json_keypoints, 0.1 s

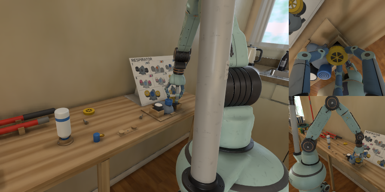R 331 -235 72, 0 0 -100, -96 -30 0, 51, tips 0 -32 146, 30 14 146, -26 24 146. Base. Camera -208 497 438, 68 -62 -38, -65 -76 8
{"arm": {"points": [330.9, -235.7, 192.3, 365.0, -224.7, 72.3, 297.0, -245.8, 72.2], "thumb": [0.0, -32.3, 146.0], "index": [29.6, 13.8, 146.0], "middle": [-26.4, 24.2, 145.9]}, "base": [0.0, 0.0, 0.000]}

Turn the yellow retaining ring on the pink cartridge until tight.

{"arm": {"points": [331.7, -234.9, 192.1, 358.8, -226.5, 72.1, 304.9, -242.3, 72.0], "thumb": [0.0, -24.3, 144.0], "index": [17.6, 12.8, 143.0], "middle": [-18.4, 8.2, 141.9]}}
